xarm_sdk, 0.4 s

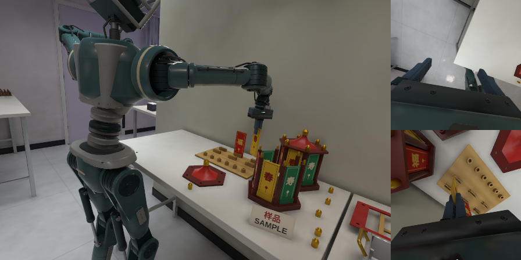R 546 -420 202, 1 0 -100, -74 68 0, 3. L 379 388 380, 1 -1 -100, 0 -100 1, 110. Base. Camera -457 -720 463, 80 54 -27, 58 -81 9
right.set_servo_cartesian([546.2, -419.5, 201.8, -179.9, 0.4, -132.5])
right.set_gripper_position(24)
left.set_servo_cartesian([378.6, 387.7, 379.9, 179.5, -0.6, 0.0])
left.set_gripper_position(850)
base.move(0.0, 0.0, 0.0)

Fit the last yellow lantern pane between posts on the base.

right.set_servo_cartesian([493.1, -429.0, 214.0, -180.1, 0.4, -170.0])
right.set_gripper_position(0)
left.set_servo_cartesian([378.7, 387.9, 380.4, 179.5, -0.6, 0.0])
